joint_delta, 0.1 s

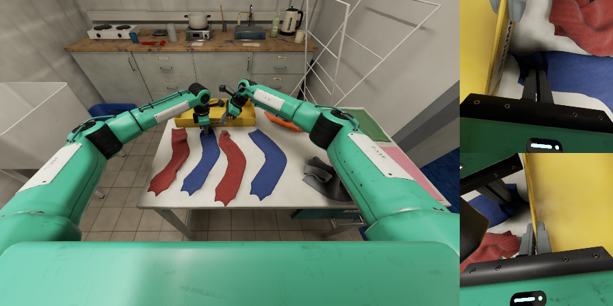R joints 77 10 -83 51 -74 65 -58, 754 41 905, -1 57 -82, 100 1 -1, 5. L joints 73 23 -78 73 73 -90 -29, 696 119 881, 1 -1 -100, -98 -21 0, 4. Torso joints 642. Base. Head 0 52. Camera 133 0 1426, 62 0 -79, 0 -100 0

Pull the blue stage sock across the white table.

R500503499505495491507495 L498504500512502495507496 B500500500 E500500
